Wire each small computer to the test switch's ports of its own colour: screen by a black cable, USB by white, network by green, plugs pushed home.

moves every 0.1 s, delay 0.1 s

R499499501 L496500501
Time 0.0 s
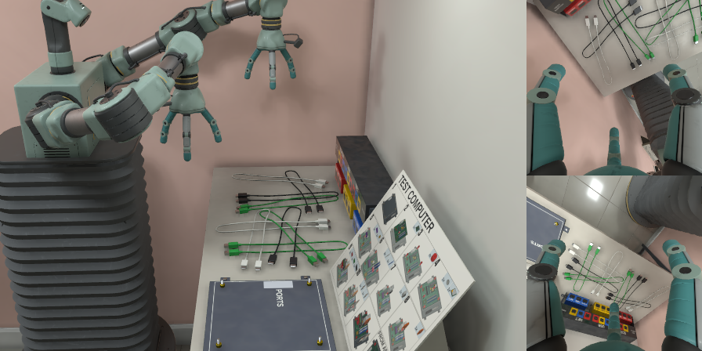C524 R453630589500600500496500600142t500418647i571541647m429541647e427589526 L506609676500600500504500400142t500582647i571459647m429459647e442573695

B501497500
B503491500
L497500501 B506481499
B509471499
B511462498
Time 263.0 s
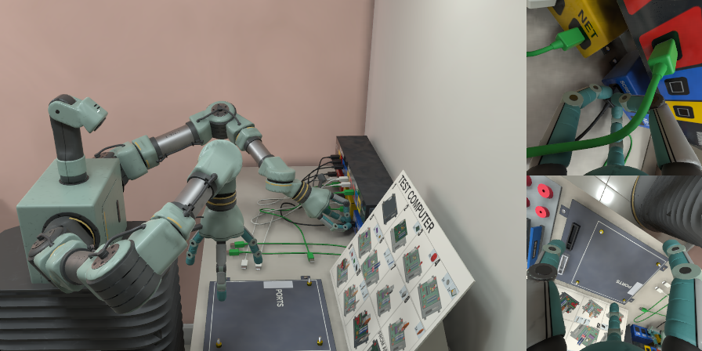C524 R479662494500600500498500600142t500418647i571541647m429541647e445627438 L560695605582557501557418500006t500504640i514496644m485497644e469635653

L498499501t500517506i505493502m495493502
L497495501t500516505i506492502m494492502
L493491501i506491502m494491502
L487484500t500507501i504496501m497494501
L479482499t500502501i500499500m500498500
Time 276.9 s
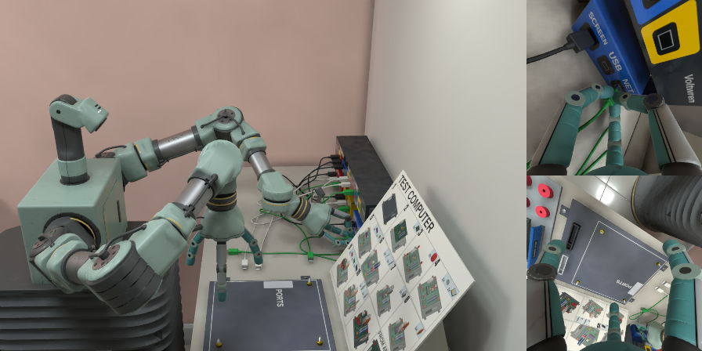C524 R479662494500600500498500600142t500418647i571541647m429541647e444627438 L558695583584554505554416504004t500506642i513498644m490495644e475633634

L511500503
L512501503i473510482m525513482
L513501503
L513502503
hold
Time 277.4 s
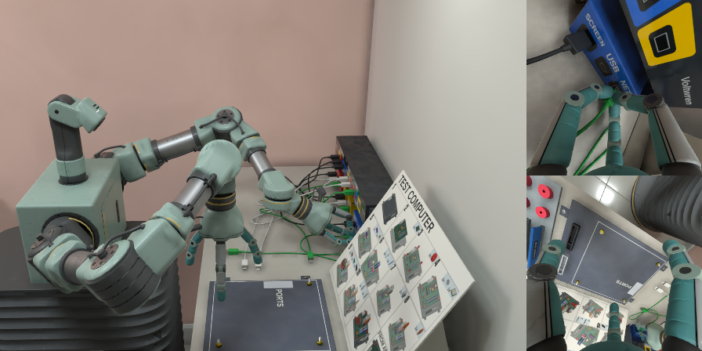C524 R479662494500600500498500600142t500418647i571541647m429541647e445627438 L559694583584555505554416505004t500505641i514498644m490494643e475633633

hold
L509503503
L506503503
L504503502
L502503502
hold
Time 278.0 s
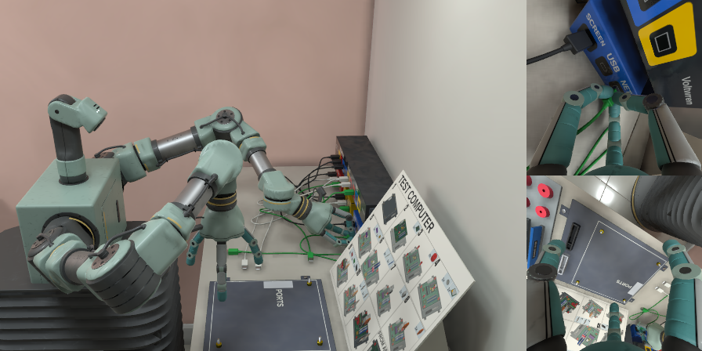C524 R479662494500600500498500600142t500418647i571541647m429541647e445627438 L559695583584554505554416505004t500505641i514498644m490495643e475633634

L504502502
L506502501
L508502502
L510502502
L511503502
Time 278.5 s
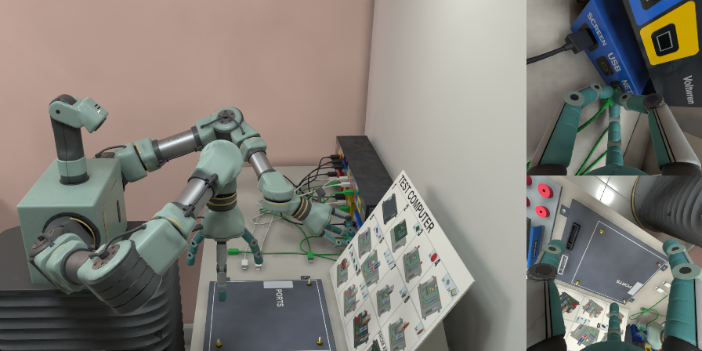C524 R479662494500600500498500600142t500418647i571541647m429541647e445627438 L559695583584554505554416505004t500505641i514498644m490495643e475633634

L511503502
hold
hold
L506503502
L502502502
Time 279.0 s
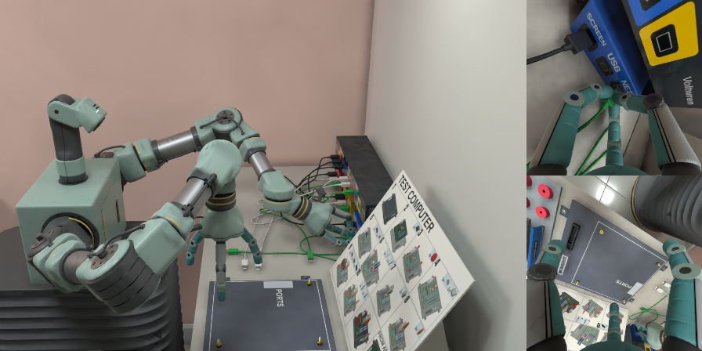C524 R479662494500600500498500600142t500418647i571541647m429541647e445627438 L559695583584554505554416505004t500505641i514498644m490494643e475634634

L498501501
L496500501
L496499500
hold
hold
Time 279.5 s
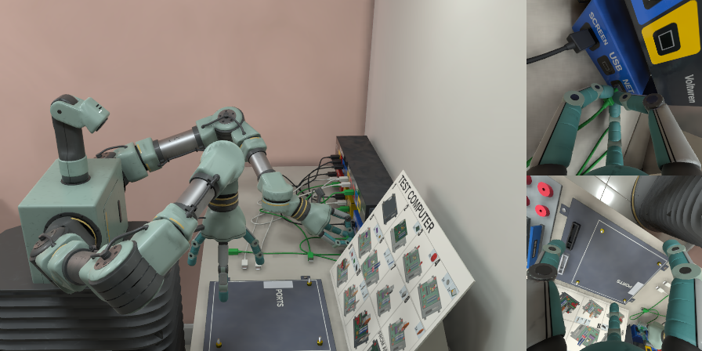C524 R480662494500600500498500600142t500418647i571541647m429541647e445627438 L558695583584554505554416505004t500506642i514498644m490495643e475633634

hold
hold
L500499501
L502499501e501501496
L504499501
L506500501
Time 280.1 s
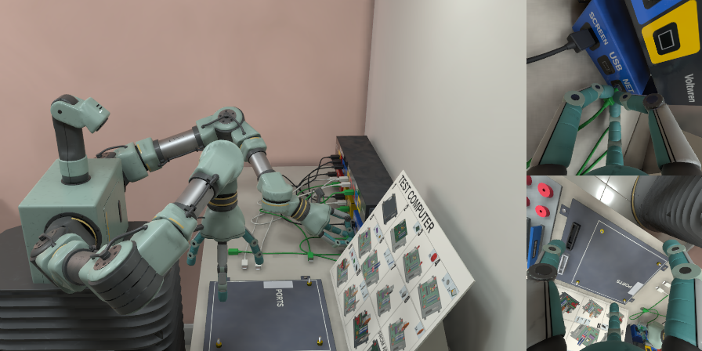C524 R480662494500600500498500600142t500418647i571541647m429541647e444627438 L558695583584554505554416504004t500506642i514499644m490495644e475633634

L507500501
L508501502
L510502502
L512502502
L514502502
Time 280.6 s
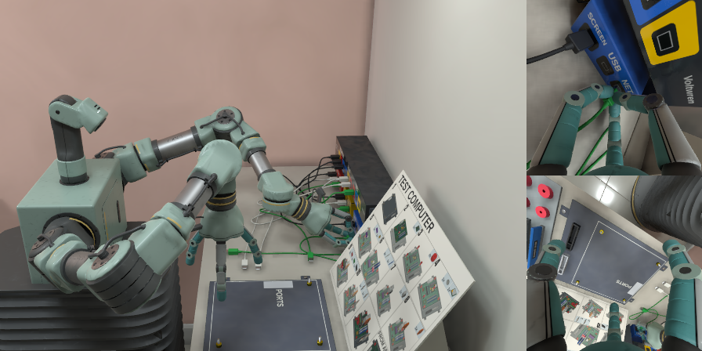C524 R479662494500600500498500600142t500418647i571541647m429541647e444627438 L559695583584554505554416505004t500505641i514498644m490495643e475633633

L515502502
hold
L507501502
hold
hold
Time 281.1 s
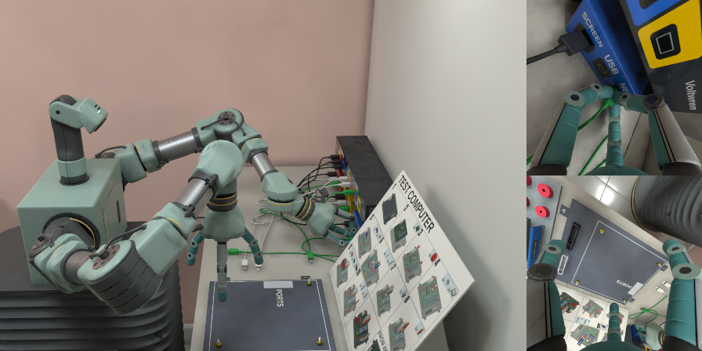C524 R479662494500600500498500600142t500418647i571541647m429541647e445627438 L561695583584554505554416505004t500505641i514498644m490495643e475634633

hold
L502501502t500491495i478508487m519511488
L497501502t500497499i492503497m507504497
L497501501t500501500i501500500m500499500
L497500501t500501499i501499500m499499500
L496496501t500502499i502498500m498498500
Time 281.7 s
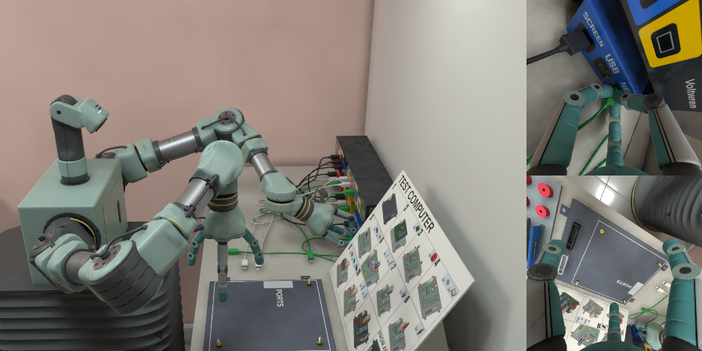C524 R480662494500600500498500600142t500418647i571541647m429541647e444627438 L561695583584554505554416504007t500507642i515498645m489495644e475634633

L493492501t500499499i499500500m501500500
L487486501t500504500i502497500m497497500
L482482501500501501500t500509503i503494501m495496501
L475482501501507504500t500511504i504493501m494496502e489481515
L470484500502515509500t500509504i502495502e485480525
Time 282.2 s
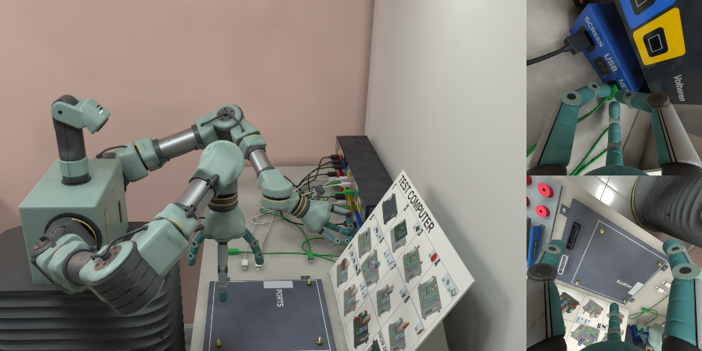C524 R480662494500600500498500600142t500418647i571541647m429541647e444627438 L557692583584554505554416504015t500512642i518494645m486492644e474630635

L465485500504523513500t500506502e481480533
L463486500505528516500e478481536
L461487499505531517500e478484533
L460489497504532518500e479486528
L460491496503533515500
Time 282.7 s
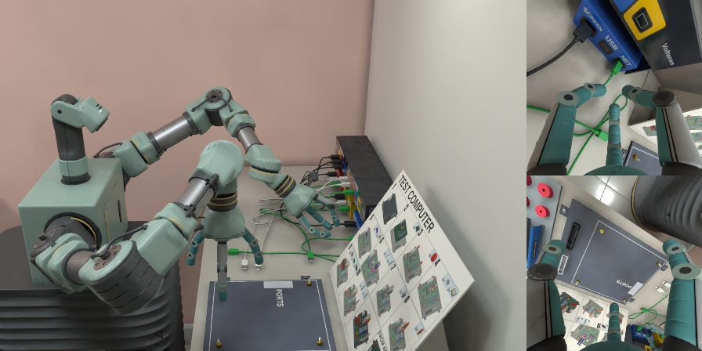C524 R480662494500600500498500600142t500418647i571541647m429541647e444627438 L543687582571569484566428480027t500522646i520489647m482490646e465621648

L460493495501533512500
L460497494498534505500
L460501494494535500500
L460505494491535496500
L460506493490535495500
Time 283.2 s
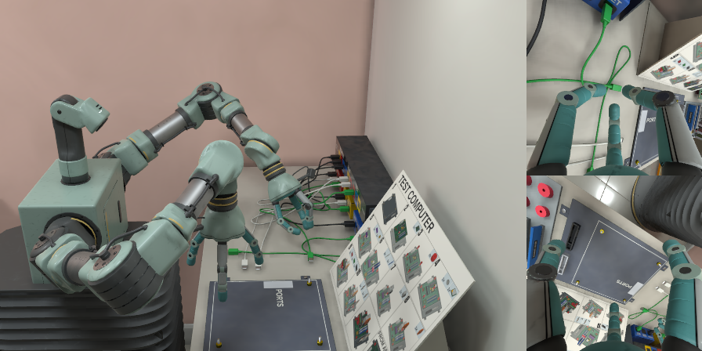C524 R480662494500600500498500600142t500418647i571541647m429541647e444627438 L525685579545577455557437447027t500522646i520489647m482490646e458623661

L460507492490535495500
L461508491490535495500
L463507491490533495500
L466507492491530495500
L472505493492525496500
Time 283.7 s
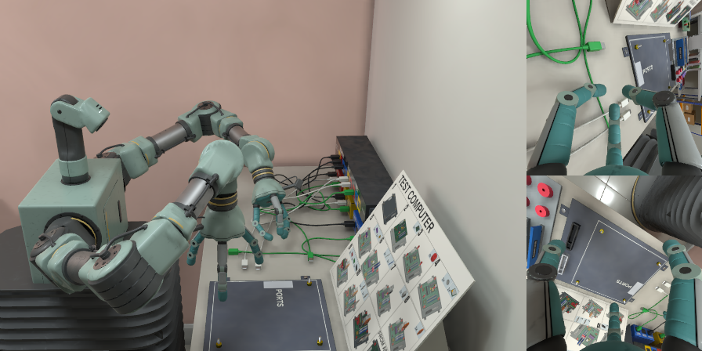C524 R480662494500600500498500600142t500418647i571541647m429541647e444627438 L507688575519566428521425437027t500522646i520489647m482490646e456642675

L477504495494521496500
L484502496496515497500
L489501497497510498500
L494500498
hold
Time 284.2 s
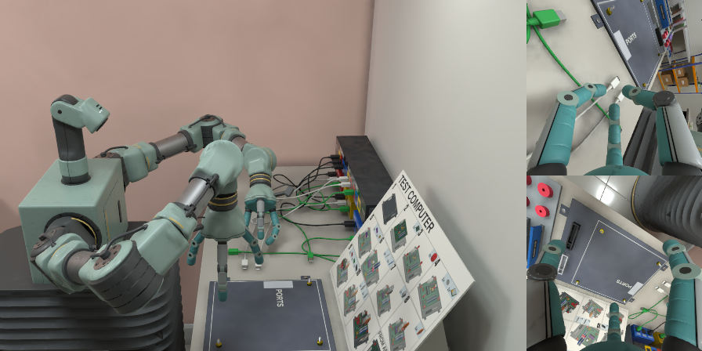C524 R480662494500600500498500600142t500418647i571541647m429541647e444627438 L498690572500559419499419441027t500522646i520489647m482490646e456652677

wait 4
L499500500
hold
hold
L499500491504501500500
L499502482509501500500
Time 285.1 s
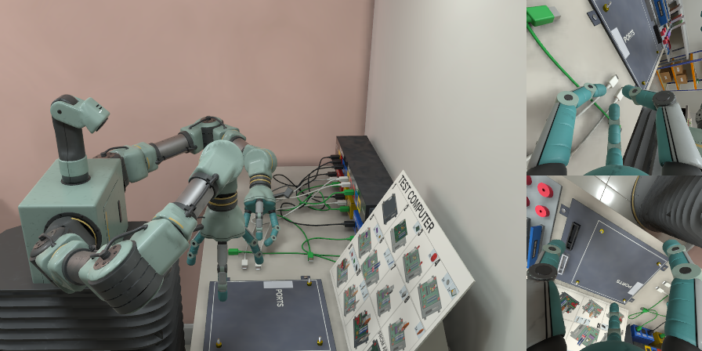C524 R480662494500600500498500600142t500418647i571541647m429541647e444627438 L497690572498558419499419442027t500522646i520489647m482490646e456653677

L499504471513501499500e524473466
L499506468514501499500e524470462
L499508473512501499500
L499509481509500499500
L499510490
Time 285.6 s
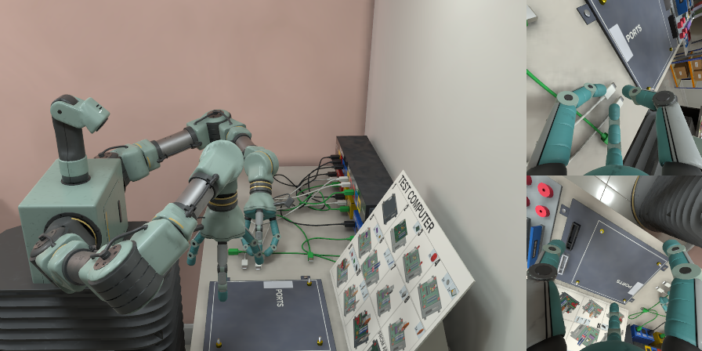C524 R480662494500600500498500600142t500418647i571541647m429541647e444627438 L497693562497571429497429429027t500522646i520489647m482490646e464643664

L500510496501500500500
L503510501496500500500
L506508503491500500500
L507507504487500500500i499500500m499498501
L505506503486500501500
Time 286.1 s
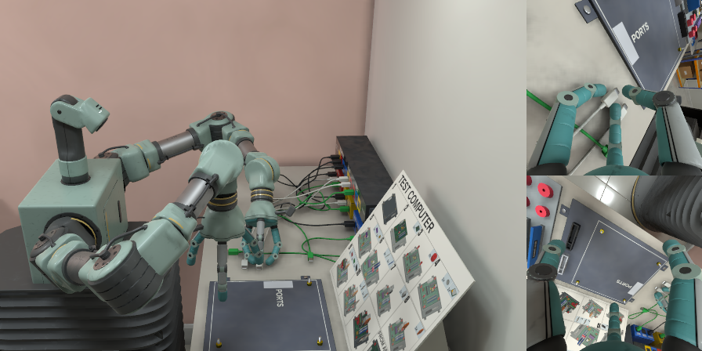C524 R479662494500600500498500600142t500418647i571541647m429541647e444627438 L498697559498571430497429429027t500522646i520489647m482492646e466646662

L502504503488500500500i500499500
L500503502492500500500i501498500
Li502497501m500496501
L499502500498500500500i502496501m500495501
Li502495501m500494501
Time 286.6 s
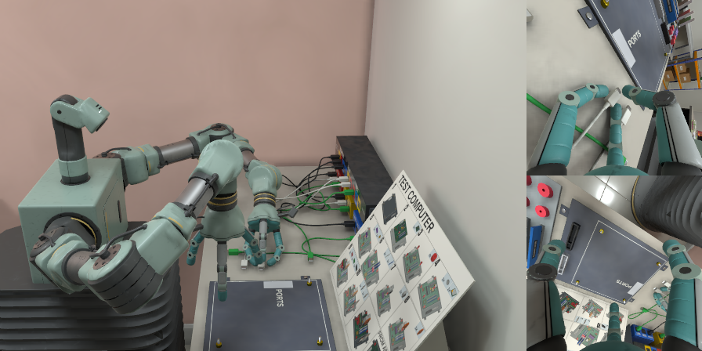C524 R479662494500600500498500600142t500418647i571541647m429541647e444627438 L499698560497559420497420441025t500522646i518492646m481492646e464656667

Lt500497500i499498501m504497500
Lt500498499i497500499m505499499
Lt500490496i487506494m514505494
L498502500t500483492i477511487m523511487
Lt500481490i475513483m525512483
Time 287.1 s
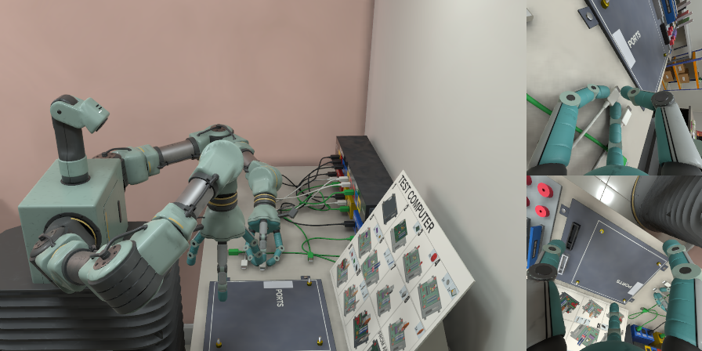C524 R480662494500600500498500600142t500418647i571541647m429541647e444627438 L500699560497559419497419441020t500519645i516493645m484493645e464657667

Lt500489494i477509486m523509485
Lt500499500i484503492m517503492
L499499501t500505503i491499497m509498497
Lt500503501i489500495m512500495
Lt500494496i480505488m521505487
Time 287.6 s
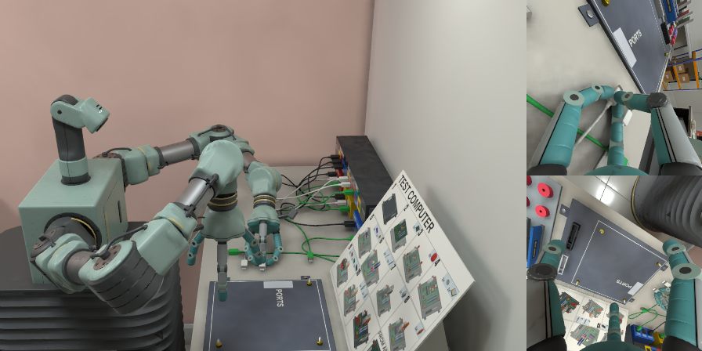C524 R480662494500600500498500600142t500418647i571541647m429541647e444627438 L499699560497559419497419441008t500509641i513498643m486498644e464657667

Lt500488493i476509484m525509483
L499496500t500490494
L499493500t500492496i475509484m525508484
L499487500t500493496
L499484500i475508484
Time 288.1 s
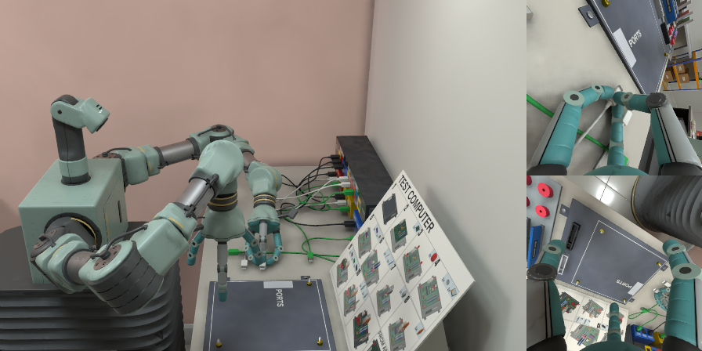C524 R480662494500600500498500600142t500418647i571541647m429541647e444627438 L499699560497559419497419441006t500507640i513498643m487498643e464657667

L499480500
L499480501
L499485501
hold
L499497500
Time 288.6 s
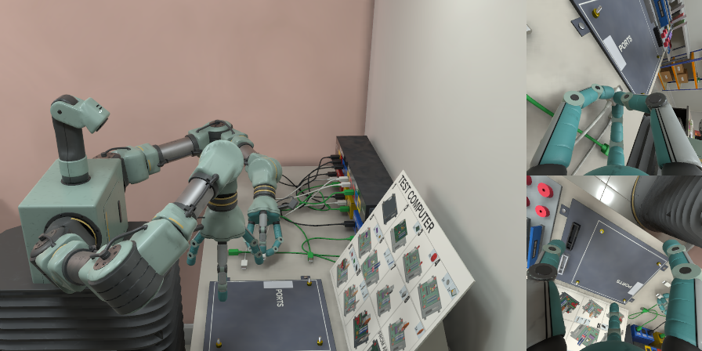C524 R480662494500600500498500600142t500418647i571541647m429541647e444627438 L499692560497559419497419441006t500507640i513498643m487498643e464653667

L499498500i475507483
Lm526507483
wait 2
L503497505501494501500
L508495512503488501500i474507483
L515492521505479502500
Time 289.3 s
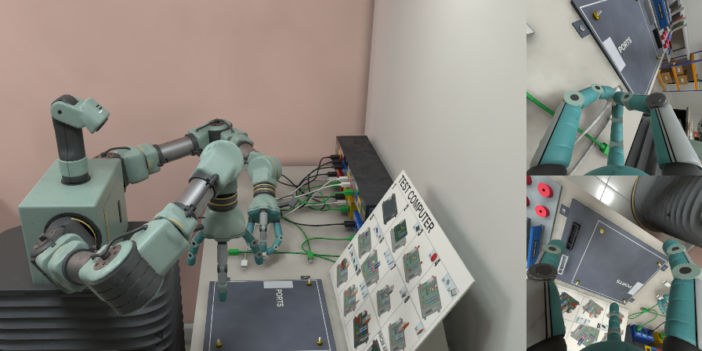C524 R480662494500600500498500600142t500418647i571541647m429541647e444627438 L500691561499559419500419441006t500507640i513498643m487498643e464652668

L519490527507472503500
L524488531508467504500m526506484e483452506
L526487532509464504500e484447499
L528488532509463504500e487447491
L529489531509463504500m526506483e491453485
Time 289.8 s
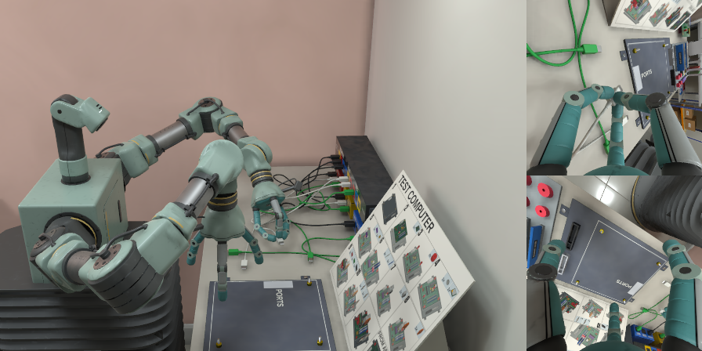C524 R479662494500600500498500600142t500418647i571541647m429541647e444627438 L511687573529568433530427439006t500507640i513498643m487498643e457636671

L530491529508463504500e496460480
L533494527507463503500e502469476
L536499524503463499500i474506483m527506483
L540503521500462495500t500494496
L542507518498462492500
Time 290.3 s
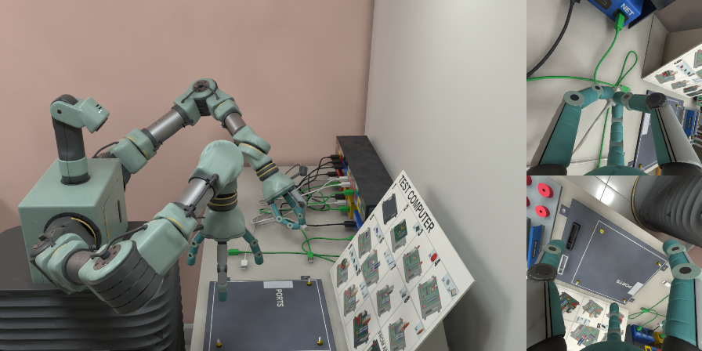C524 R480662494500600500498500600142t500418647i571541647m429541647e444627438 L526686586556575464562434458006t500507640i513498643m487498643e455620664

L544509515497463491500
L542510512497466491500
L538510510497470492500i473506482e525512465
L531510508498477493500m527505483
L526509506499484494500
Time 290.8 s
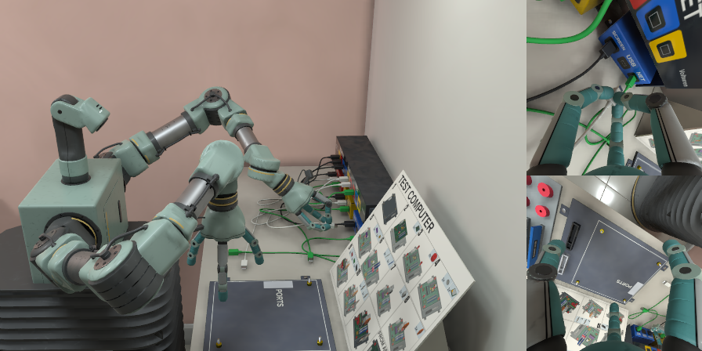C524 R480662494500600500498500600142t500418647i571541647m429541647e444627438 L545690593575566495566425495006t500507640i512498643m487498643e464623651

L522511504499491494500t500494497
L520512503500496493500
L516512502500499494500
L511508501500500495500
L505503500
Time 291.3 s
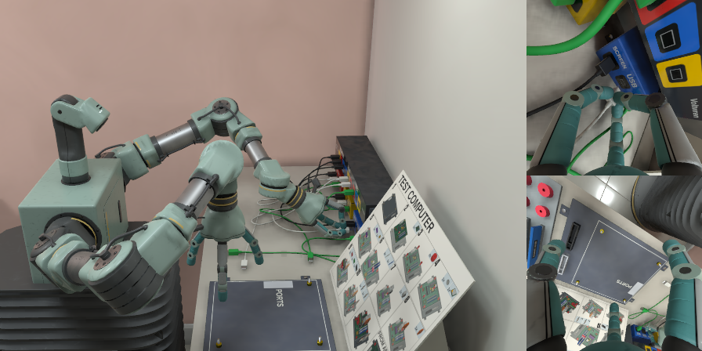C524 R480662494500600500498500600142t500418647i571541647m429541647e444627438 L555695594580559503559419502006t500507640i512498643m487498643e470629645

L501501500
Lt500490494i474510483m527510483
hold
hold
Lt500490494
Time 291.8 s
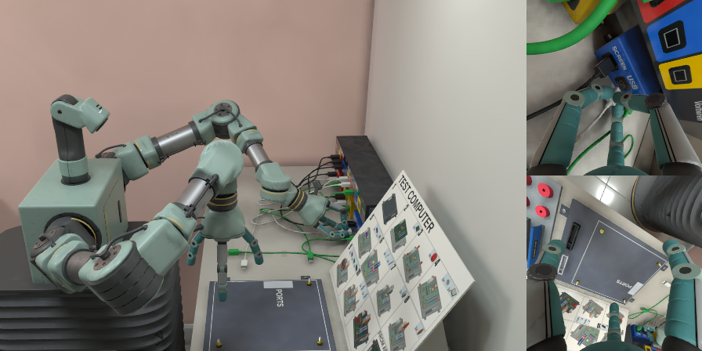C524 R480662494500600500498500600142t500418647i571541647m429541647e444627438 L556696594581558503558418502005t500506640i513498643m487499644e471631644

Li473510482
L499498501t500489494m527510482
hold
hold
L499498501m528510481
Lt500489493
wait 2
L500498501500500499500
L500498501500500498500
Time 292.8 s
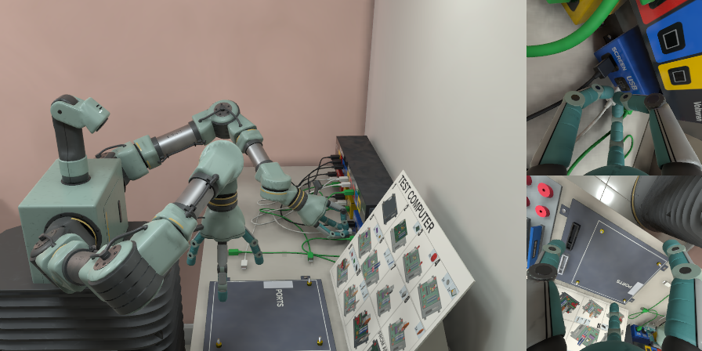C524 R480662494500600500498500600142t500418647i571541647m429541647e444627438 L556696594581558503558419502005t500506641i513498644m487499644e471631644

L501499502
L502499501
L503499501499499499500
L504499500
L504499501
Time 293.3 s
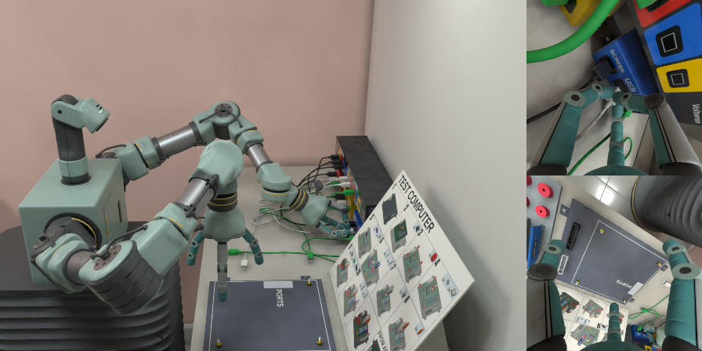C524 R480662494500600500498500600142t500418647i571541647m429541647e444627438 L557695594583556503556417503005t500506641i513498644m487499644e471632644

L504499501
hold
L502499501
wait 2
L503499501
L505499501
